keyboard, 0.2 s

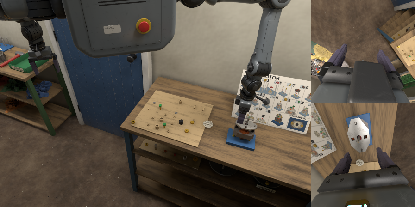R 429 807 825, 1 100 0, -36 0 -93, 77. L -563 611 971, 0 100 0, 98 0 22, 94. Base. Camera 995, -1 66 76, 100 1 0

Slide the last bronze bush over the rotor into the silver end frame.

R> a56 w12 x40
